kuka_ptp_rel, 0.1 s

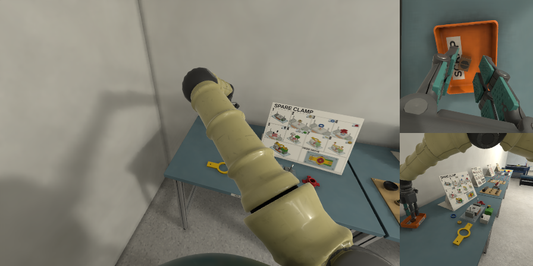R joints 104 -3 -50 64 53 -63 85, 888 -544 65, -3 -4 -100, -75 66 0, 36. Torso joints 689. Base. Camera 129 -34 698, 71 -30 -63, -39 -92 0

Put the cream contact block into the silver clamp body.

PTP_REL {A1 -0.34, A2 -0.96, A3 -1.71, A4 -0.03, A5 -2.01, A6 -1.08, A7 1.72}
GRIP(75.5)
